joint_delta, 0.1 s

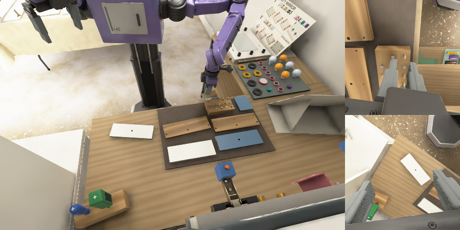R joints 157 -7 29 60 121 127 104, 493 -74 541, -1 -18 -98, -85 51 -8, 94. L joints 67 102 97 126 58 88 93, 349 424 145, 1 0 -100, -100 -6 -1, 18. Torso joints 836. Base. Camera 953 288 799, -56 -5 -83, -6 100 -2

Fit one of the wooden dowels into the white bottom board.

R498499499498499501499500 L449502477472505416603500 B500500500
